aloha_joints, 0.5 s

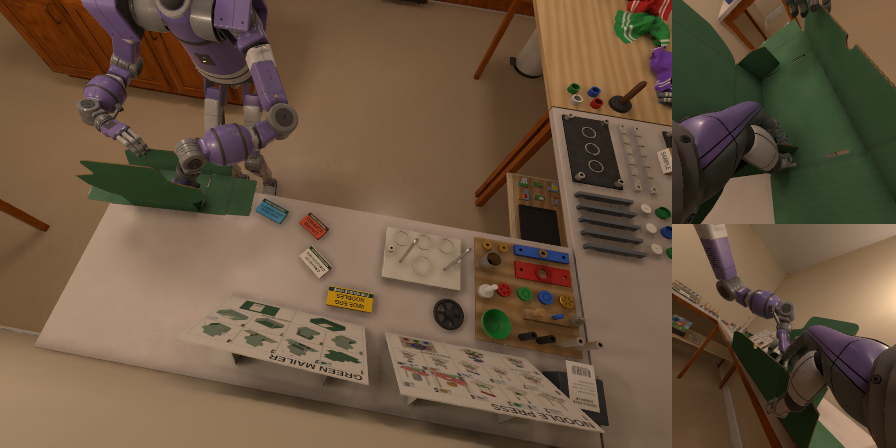R joints 13 28 8 116 107 -59 -73, 398 -131 880, 34 66 -67, 30 59 75, 66, tips 14 6 124, 21 87 125, 4 86 125, -12 88 122. L joints 84 34 -61 96 66 -76 -20, 520 88 847, 0 26 -97, -34 91 24, 19, tips 14 -40 123, 21 -53 121, 3 -95 124, -12 -72 122. Torso joints 406. Base. Camera 987 593 1826, -42 -2 -91, -16 99 5
[1.459, 0.596, -1.060, 1.669, 1.146, -1.334, -0.355, 0.20, 0.014, -0.040, 0.123, 0.021, -0.053, 0.121, 0.003, -0.095, 0.124, -0.012, -0.072, 0.122, 0.229, 0.497, 0.137, 2.030, 1.870, -1.025, -1.282, 0.69, 0.014, 0.006, 0.124, 0.021, 0.087, 0.125, 0.004, 0.086, 0.125, -0.012, 0.088, 0.122, 0.406, 0.000, 0.000, 0.000]

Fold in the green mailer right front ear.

[1.458, 0.581, -1.085, 1.636, 1.139, -1.357, -0.359, 0.04, 0.018, -0.056, 0.117, 0.020, -0.041, 0.114, 0.003, -0.096, 0.127, -0.012, -0.072, 0.122, 0.628, 0.570, -0.067, 1.767, 1.881, -1.204, -1.219, 0.68, 0.015, 0.006, 0.125, 0.021, 0.087, 0.125, 0.004, 0.087, 0.125, -0.012, 0.088, 0.122, 0.406, 0.000, 0.000, 0.000]
